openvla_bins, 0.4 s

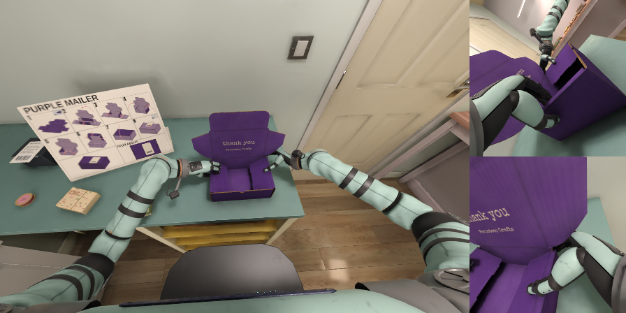R 117 25 632, -85 43 31, -4 -63 78, 67, tips 11 -1 104, 18 78 105, 3 79 105. L -82 65 603, 34 35 87, -87 46 16, 23, tips 10 -21 104, 17 -55 104, 4 -57 104. Base. Head -3 49. Camera 582, 0 -62 -79

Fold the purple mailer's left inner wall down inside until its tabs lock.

128 128 128 128 128 128 165 131 127 129 128 128 128 128 128 128 126 139 141 129 101 167 19 128 126 128 128 129 128 128 128 128 128 128 128 128 128
